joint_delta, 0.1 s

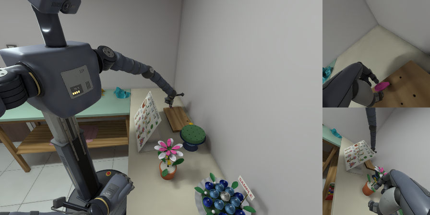R joints 80 61 -115 96 -17 44 70, 441 -181 251, 0 42 -91, 0 91 42, 18, tips 15 24 124, 15 70 125, 6 44 74, -10 40 66, -22 39 59. L joints 45 59 -107 31 81 -48 118, 308 768 54, 2 3 -100, 54 -84 -1, 10, tips 15 -29 125, 15 -65 126, 6 -43 74, -10 -40 66, -21 -39 59. Torso joints 875. Base. Camera 664 -408 802, -30 79 -53, 92 38 5

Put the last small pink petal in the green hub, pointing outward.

R500500500500500500500499t500500500i500500500m500500500r500500499l500500500 L500500500499500500500493t500494500i500506500m500500500r500500500l500500500 B500500500
